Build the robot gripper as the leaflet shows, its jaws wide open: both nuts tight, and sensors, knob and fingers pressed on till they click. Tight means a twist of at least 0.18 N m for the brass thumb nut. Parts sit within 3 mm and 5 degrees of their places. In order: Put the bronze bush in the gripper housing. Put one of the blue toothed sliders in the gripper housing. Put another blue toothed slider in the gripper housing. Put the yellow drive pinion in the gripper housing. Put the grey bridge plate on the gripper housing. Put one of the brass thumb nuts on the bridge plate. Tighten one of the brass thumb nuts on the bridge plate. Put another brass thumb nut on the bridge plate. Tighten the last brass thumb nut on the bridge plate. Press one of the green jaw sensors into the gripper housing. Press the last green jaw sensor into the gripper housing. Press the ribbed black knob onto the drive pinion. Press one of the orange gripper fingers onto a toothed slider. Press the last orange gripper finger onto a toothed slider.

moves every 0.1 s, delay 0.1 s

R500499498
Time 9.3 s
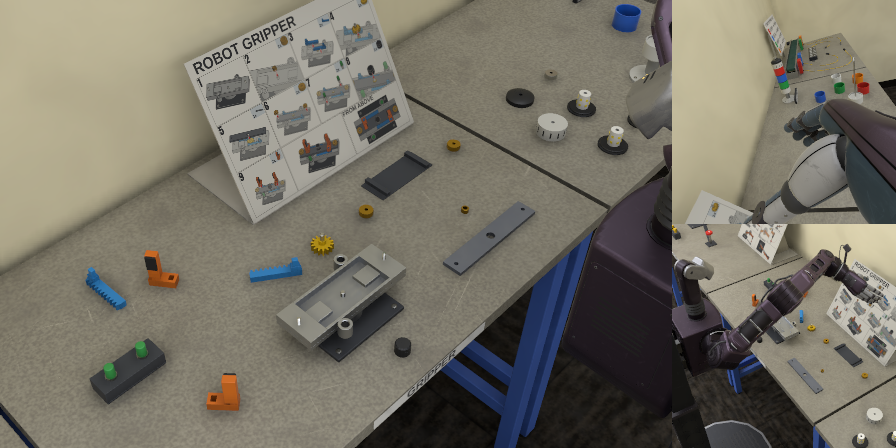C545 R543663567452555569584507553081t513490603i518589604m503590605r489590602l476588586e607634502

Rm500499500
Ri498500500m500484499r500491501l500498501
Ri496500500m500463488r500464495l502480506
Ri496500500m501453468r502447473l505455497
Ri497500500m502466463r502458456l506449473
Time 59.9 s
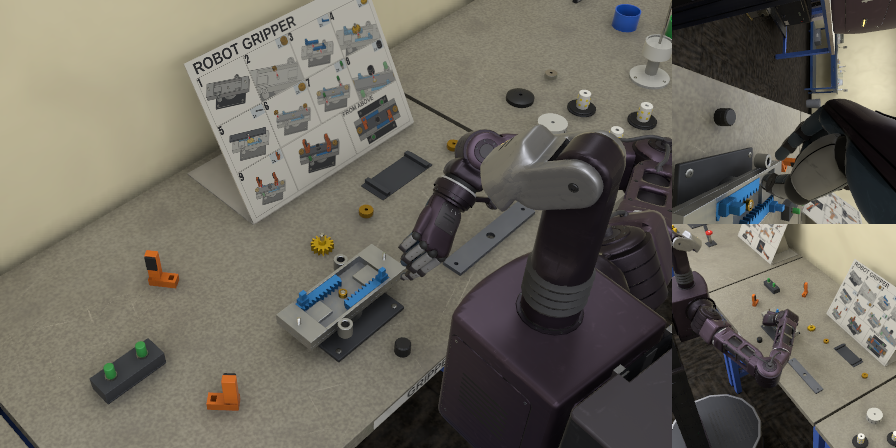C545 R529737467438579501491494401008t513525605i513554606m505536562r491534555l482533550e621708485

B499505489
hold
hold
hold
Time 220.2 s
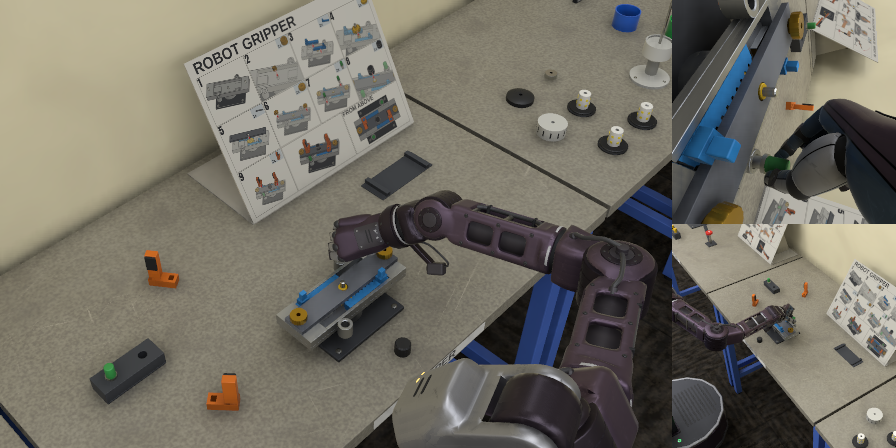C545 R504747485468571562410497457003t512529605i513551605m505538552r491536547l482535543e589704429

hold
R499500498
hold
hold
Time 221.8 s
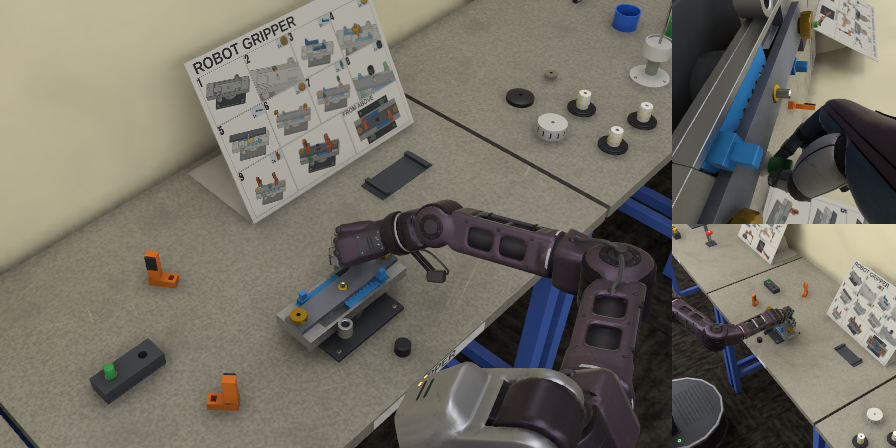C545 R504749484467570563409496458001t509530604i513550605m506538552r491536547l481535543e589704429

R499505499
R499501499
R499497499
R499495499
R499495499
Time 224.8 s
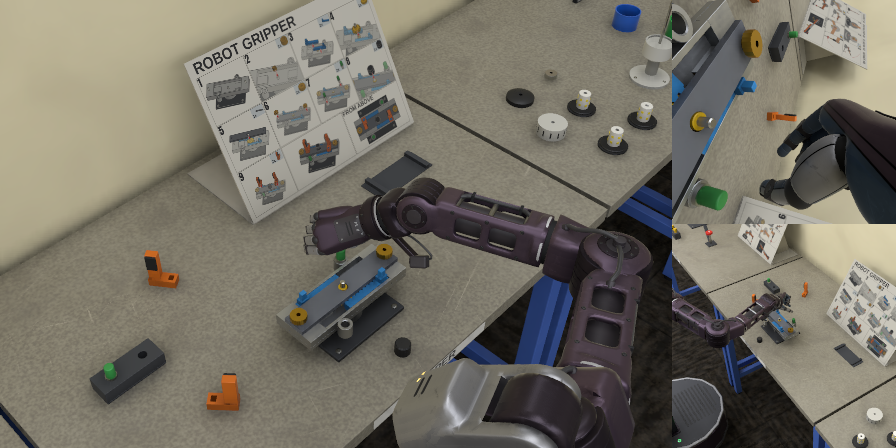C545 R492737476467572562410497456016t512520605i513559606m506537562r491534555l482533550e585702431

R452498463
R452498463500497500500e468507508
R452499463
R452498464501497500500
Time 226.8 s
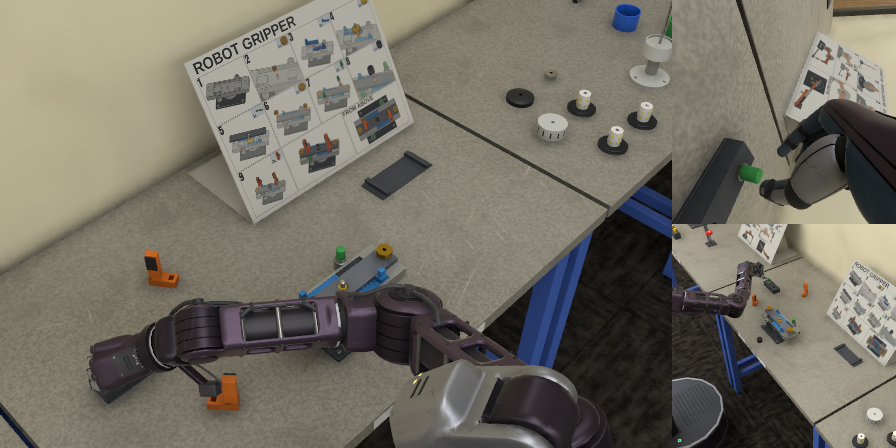C545 R423748427461571559416500445016t512520605i513559606m506537562r491534555l482533550e524719424

hold
R498505503
R496511507
R494515509
R494514508
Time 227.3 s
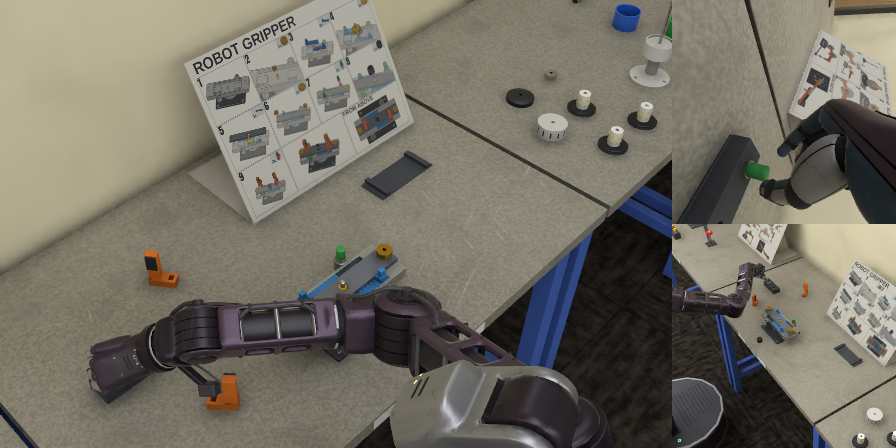C545 R422750429461571559416500445016t512520605i513559606m506537562r491534555l482533550e524719423

R495512506
R497509504
R498504502
hold
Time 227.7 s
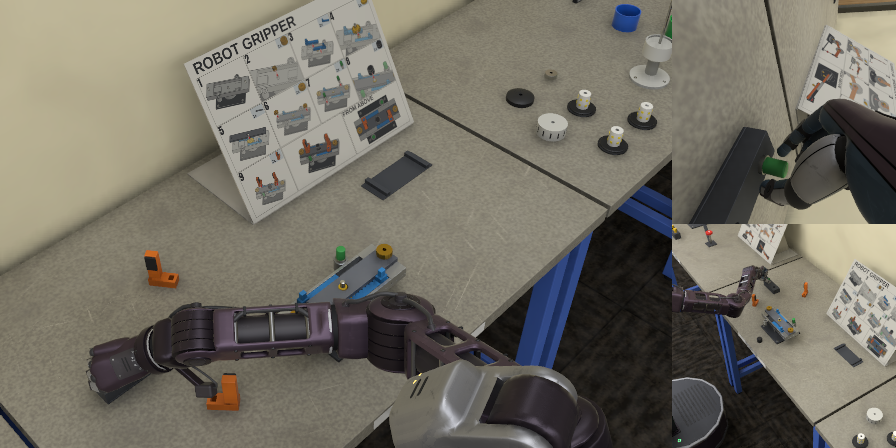C545 R421755432461571559416500445016t512520605i513559606m506537562r491534555l482533550e522720422

R500499499
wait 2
Rt500507500i500493500
hold
Rt501507499i501492499
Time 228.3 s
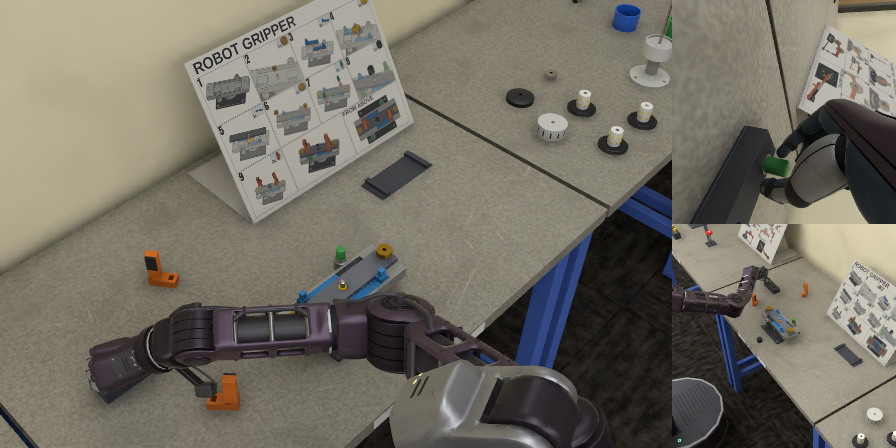C545 R421755432461571559416500445008t512524605i513554606m506537562r491534555l482533550e522720422

Rt500506499i501492499
Rt500505500
Rt500504499i500496499
Rt501509497i501492497m500500498r500500498l500500499
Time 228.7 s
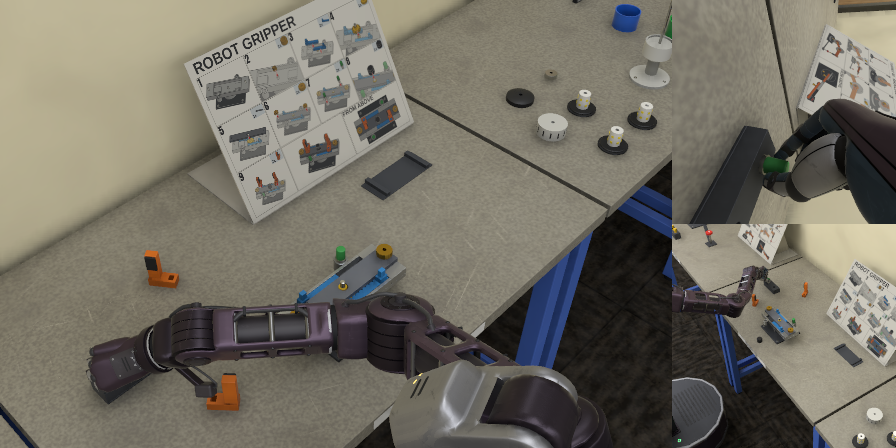C545 R421755432461571559416500445004t512527605i513551606m506537562r491534555l482533550e522720422

Rt502513495i502488495m500500497l501500498
Rr500500497
Rt501513496i502488496m500500497l501501498
Rr500500498l501500498
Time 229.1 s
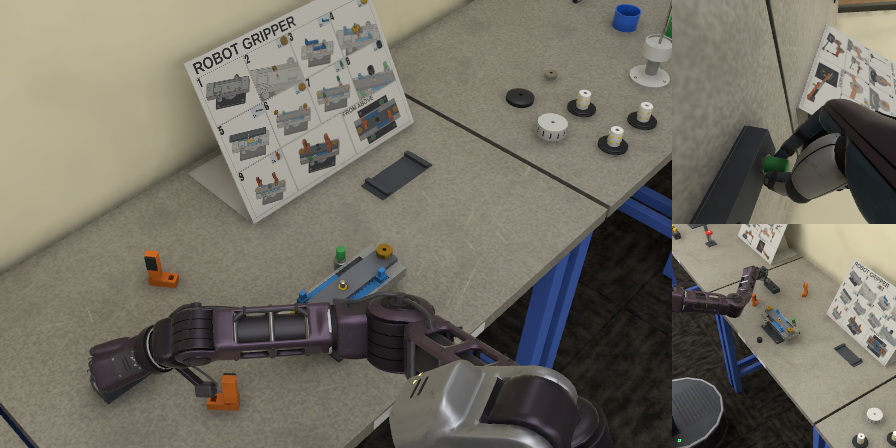C545 R421755432461571559416500445003t512528604i513550605m506537559r492534553l483533547e522720422

Rm500500497r500500498l500500498
hold
R500498498t502512496m500500497r500500498l500500498
R500493498
R500487498m500500498r500501498l500501498e500491504
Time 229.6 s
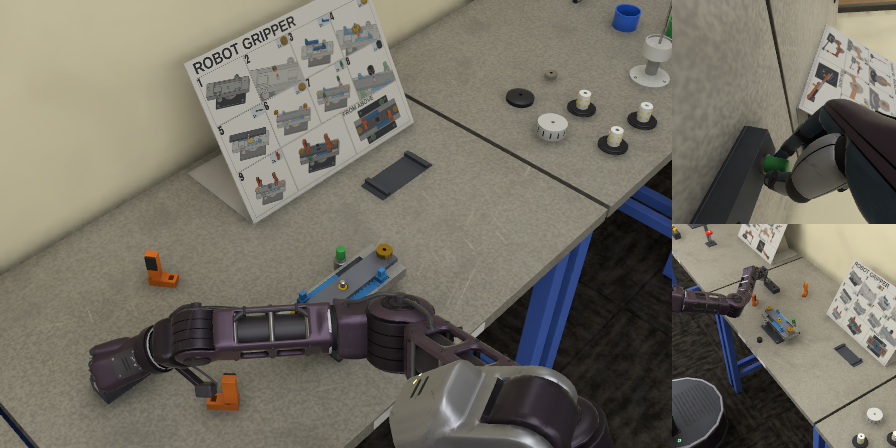C545 R421755432461571559416500445003t512528604i513550605m506537556r492533550l482533545e522720422

R500483499
R500481499m500501498r500501498
R500474499
R501466499
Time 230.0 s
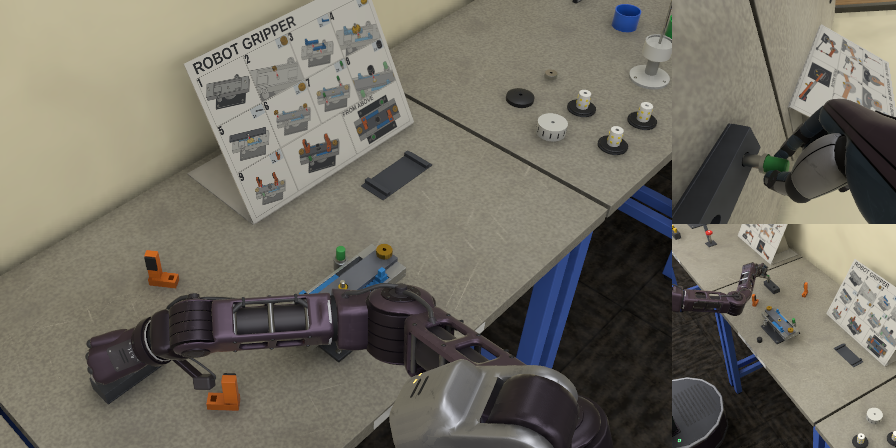C545 R420750432461571559416500445003t513528604i513550605m506537554r492534548l482534543e522717423

R508457500500499500500
R518455502500498500500
R534466507500497500500
R548483510500497500500
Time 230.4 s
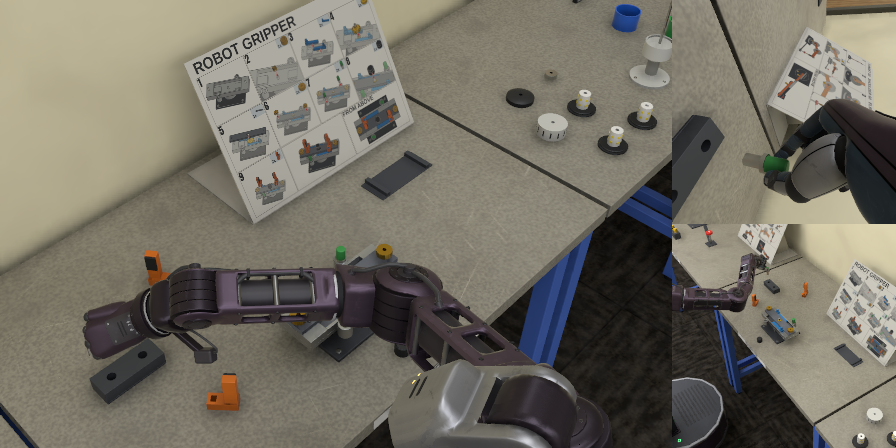C545 R425733433460571558417500444003t513528604i513550605m506538553r492534548l482534543e528709429

R557495512500496500500
R559500512500496500500
R558500513500496500500
R558501512500496499500
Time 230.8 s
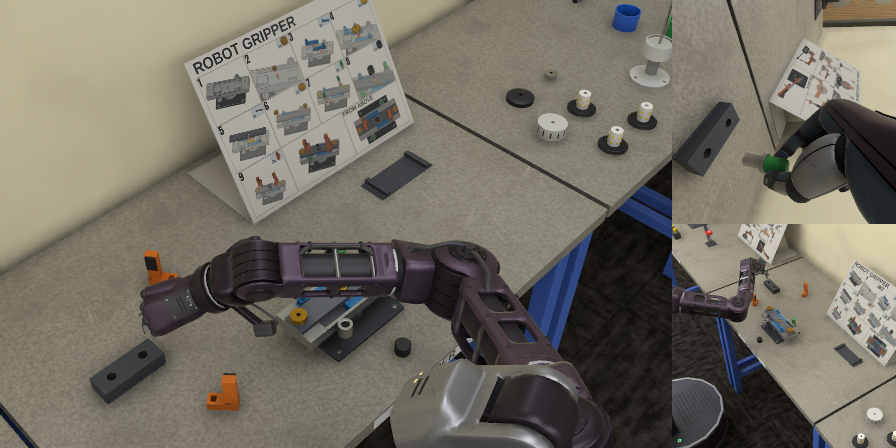C545 R443730437457570557420500440003t513528604i513550605m506538553r492534548l482534543e545708434

R558500512500496499500
R559501512500496499500
R559500513500496500500
R558501512500496500500
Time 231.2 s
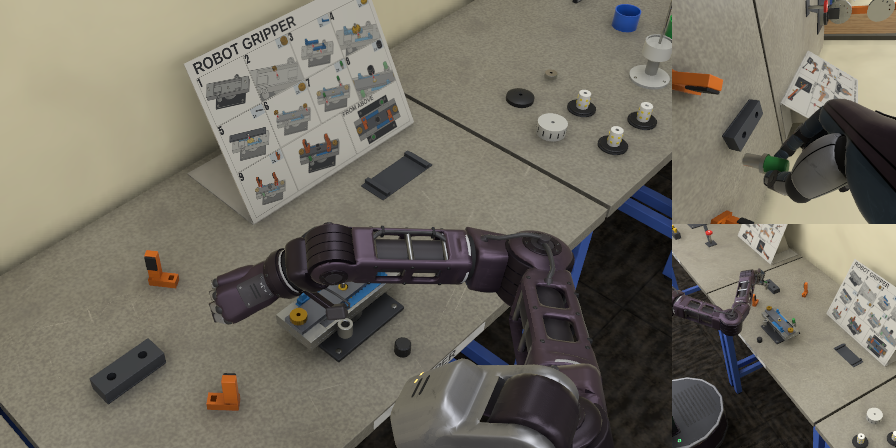C545 R466730442455570555423500436003t513528604i513550605m506538553r492534548l482534543e568705435

R558500512500496500500
R558500512499496499500
R557501513499496499500
R554504512500496500500
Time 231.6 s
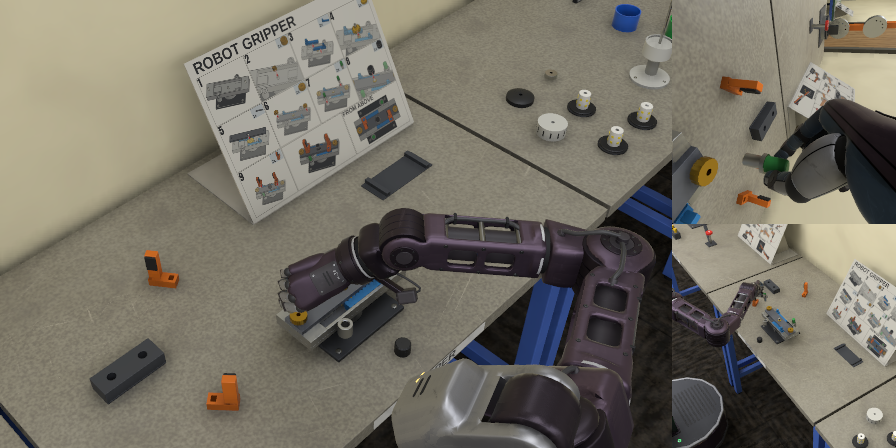C545 R489730447452570552427500432003t513528604i513550605m506538553r492534548l482534543e590699429

R540515509500497500500
R524526506
R509530502
R503525501
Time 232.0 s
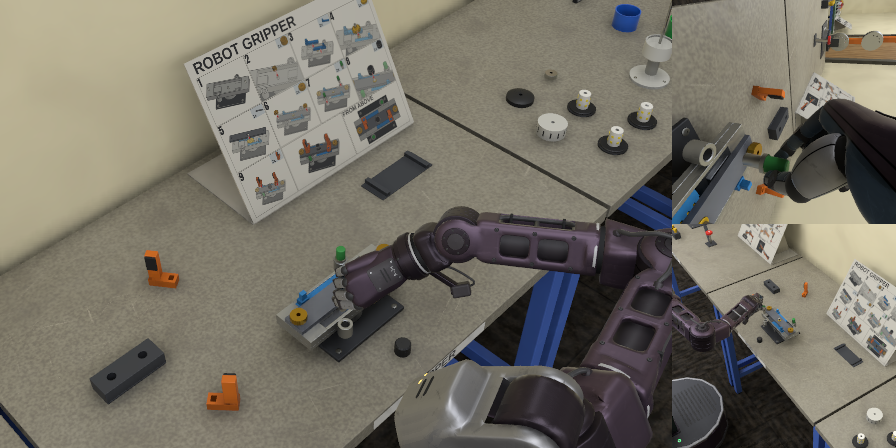C545 R505737451450571550430500429003t513528604i513550605m506538553r492534548l482534543e602693423

R500514499
hold
hold
hold
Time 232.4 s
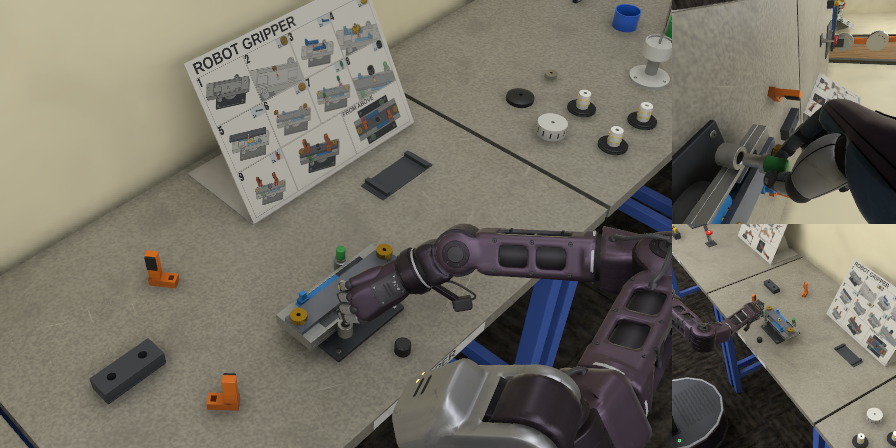C545 R506742451450571550430500429003t513528604i513550605m506538553r492534548l482534543e602694423

hold
hold
R498499500
hold
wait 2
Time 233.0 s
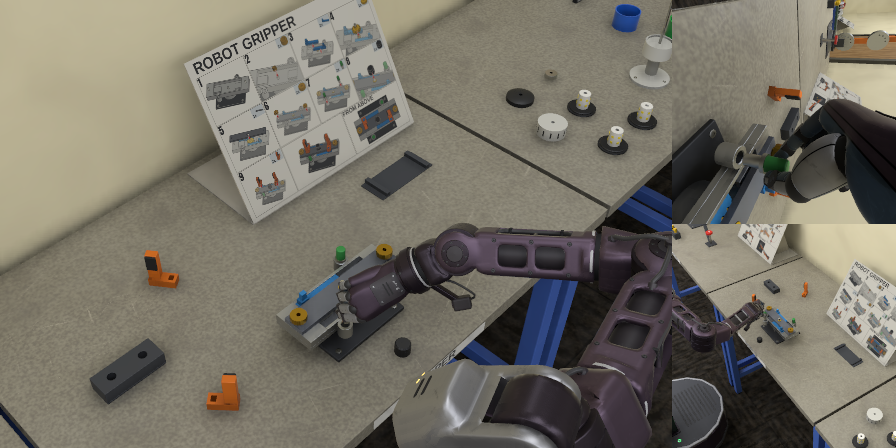C545 R506742451450571550430500429003t513528604i513550605m506538553r492534548l482534543e602694423

R499502499499500501500
R499503500
R499504500499500501500
R499503499
R499504498
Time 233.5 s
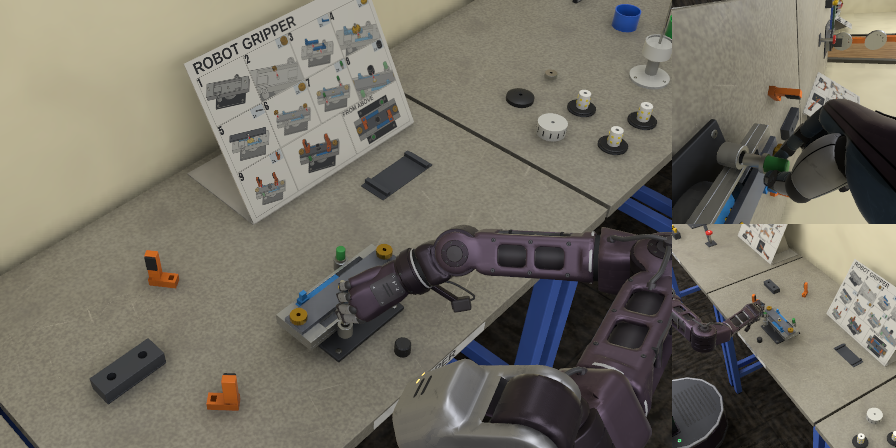C545 R505743452449571549430498429003t513528604i513550605m506538553r492534548l482534543e602695423

R499505499
R499507499
R499507499
R499507499
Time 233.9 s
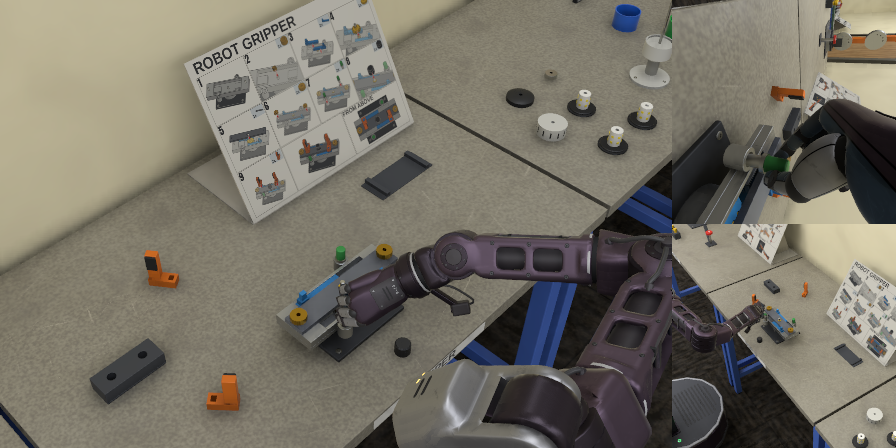C545 R505745451449571549430498429003t513528604i513550605m506538553r492534548l482534543e601695423

R500506499
R500504499
hold
hold
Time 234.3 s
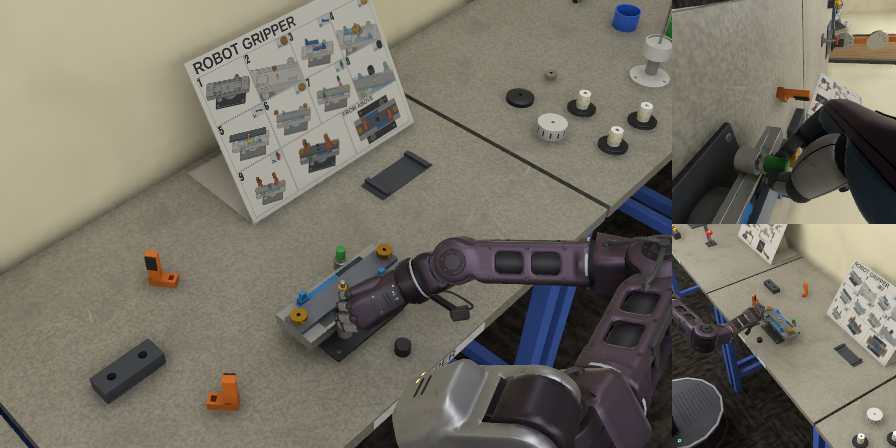C545 R505748451449571549430498429003t513528604i513550605m506538553r492534548l482534543e601696424

hold
R499500499t502521492i504478490m500500501r500501500l500501500
Rt504532483i507468481
R499502499t505536480i508465477
R499504499r499501500
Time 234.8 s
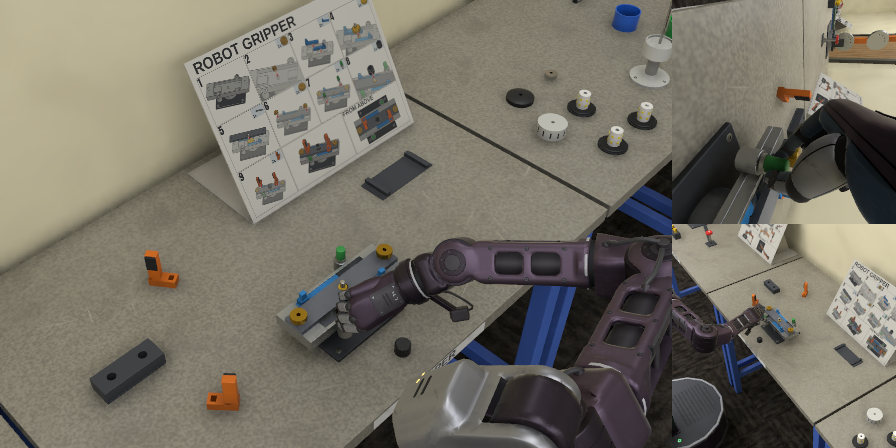C545 R505748451449571549430498429002t512529604i513549605m506538553r492535548l482535543e601696424

R499506499t506535480i508465477
R500508499m500500499r500501499
R500510499
R500511499
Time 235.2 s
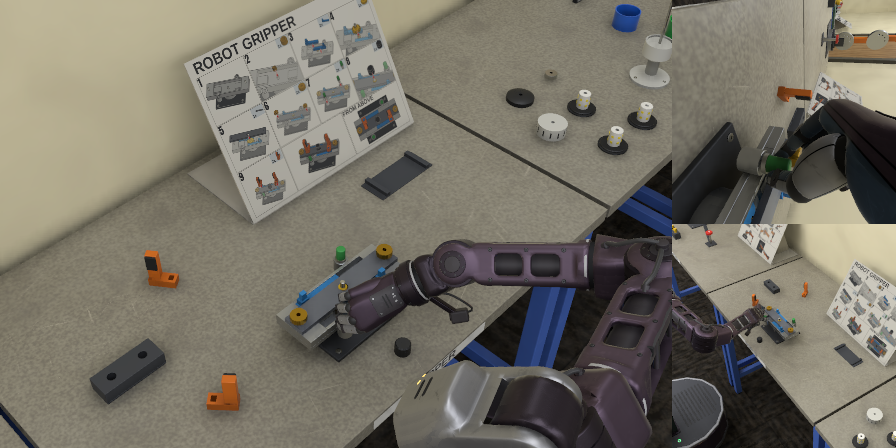C545 R505748451448570549429498429001t510530604i513549605m506538553r491536547l482535543e601697424

R499511499
hold
R499510499499499498500
R499509499
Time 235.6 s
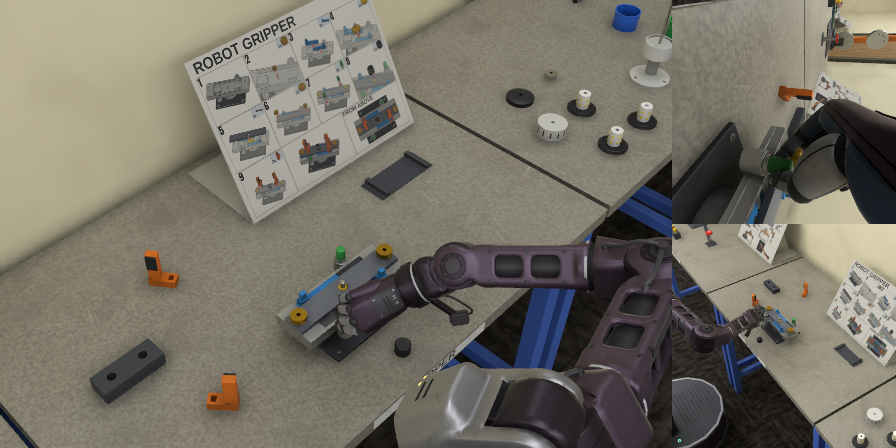C545 R505749451448570550429498429001t509530603i513549605m506538552r492536547l482535543e601697424

R499505499
R499501499
R499497499
R500495499
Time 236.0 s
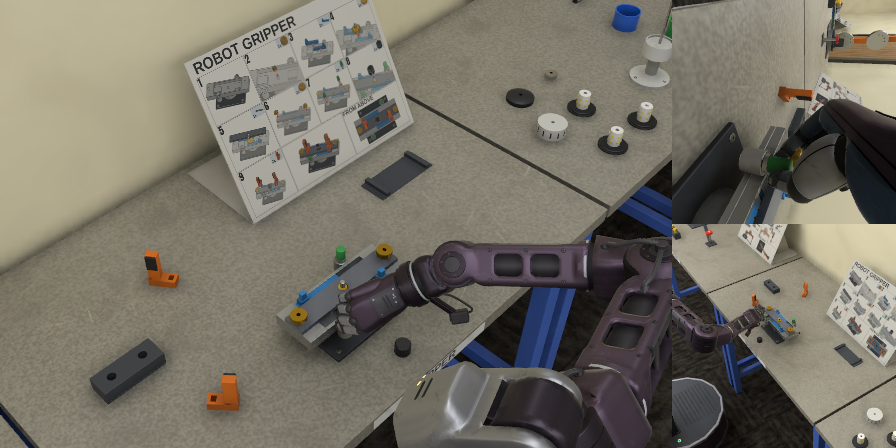C545 R505749452449571549430498429001t510530604i513549605m506538552r492536547l482535543e601697424

R500495498
R500496498t506535479l500500499
hold
hold
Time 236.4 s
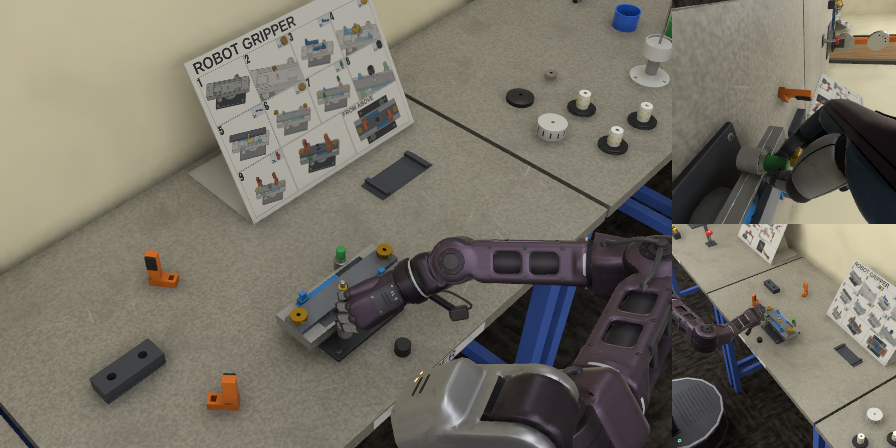C545 R505748452449571548430498429001t512530604i513549605m506538552r492536547l482535543e601696424

R500498498t502519492i504480491
R500499498t500499500i500499500l500500501
Rt500498500i500502500
Rt500497500i500504500
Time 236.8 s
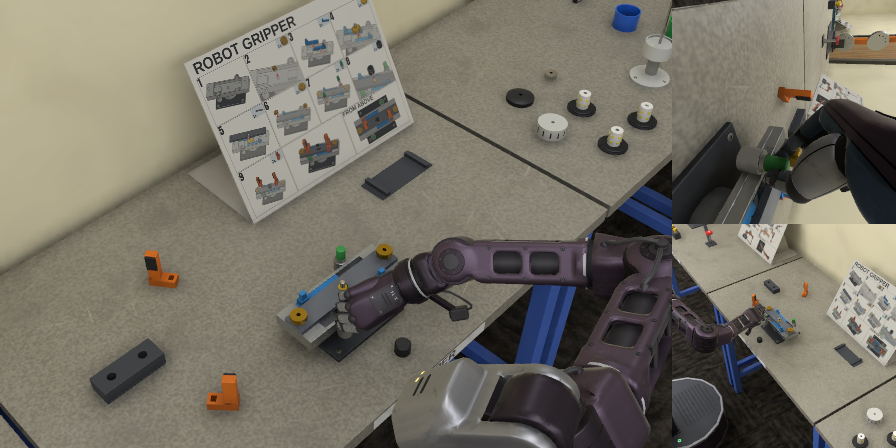C545 R505748452449571548430498429003t512528604i513550605m506538552r492536547l481535543e601696424

Rt500493500i500507500m500500502r500500501l500500501
R500499499t500493500i499507500m500497504r500497503l501498503
R500494499t500496500i499504500m500499505r500499504l501499503
R499488499i500501500m499500505r500498504l501498503
